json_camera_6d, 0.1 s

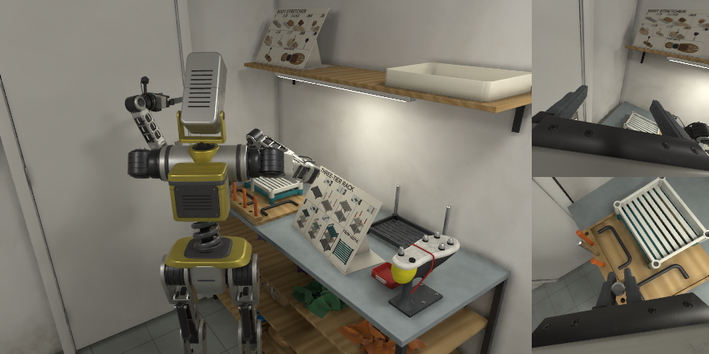R -69 -44 1903, -10 61 78, 97 -12 22, 15. L -410 -344 1737, 47 -29 83, 88 23 -42, 110. Base. Camera 914, -3 -92 -38
{"right": {"position": [-0.069, -0.044, 1.903], "rotation": [-0.233, -0.781, 0.580, 0.967, -0.122, 0.225], "gripper": 0.015}, "left": {"position": [-0.410, -0.344, 1.737], "rotation": [0.068, -0.931, -0.358, 0.880, 0.225, -0.418], "gripper": 0.110}, "base": [0.000, 0.000, 0.000]}

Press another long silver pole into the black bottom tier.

{"right": {"position": [-0.022, -0.064, 1.878], "rotation": [-0.186, -0.783, 0.593, 0.980, -0.103, 0.170], "gripper": 0.000}, "left": {"position": [-0.410, -0.344, 1.737], "rotation": [0.068, -0.931, -0.358, 0.880, 0.225, -0.418], "gripper": 0.110}, "base": [0.000, 0.000, 0.000]}
